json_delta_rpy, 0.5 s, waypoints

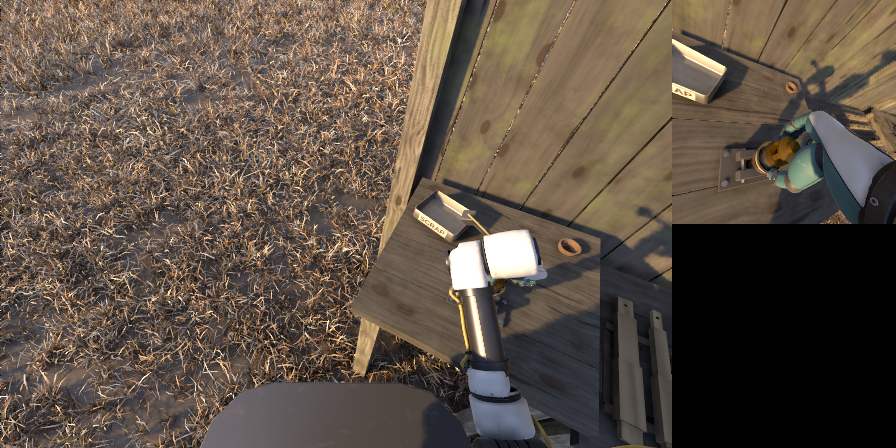R 396 -366 137, 1 1 -100, 47 -88 0, 45, tips 15 17 124, 23 76 125, 7 77 125, -10 40 66, -22 39 59. Base. Camera 67 -3 738, 63 0 -78, 1 -100 0

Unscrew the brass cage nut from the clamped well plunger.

{"arm": {"position": {"x": 1.5, "y": 0.4, "z": -0.8}, "rotation": {"roll": -0.6, "pitch": 0.5, "yaw": -33.7}, "thumb": {"thumb_x": 0.1, "thumb_y": 0.1, "thumb_z": 0.0}, "middle": {"middle_x": 0.0, "middle_y": -0.1, "middle_z": 0.0}, "ring": {"ring_x": 0.0, "ring_y": -0.1, "ring_z": 0.0}, "little": {"little_x": 0.7, "little_y": 0.2, "little_z": -0.5}}, "base": {"forward": 0.1, "left": 0.2, "turn_left": 0.0}}
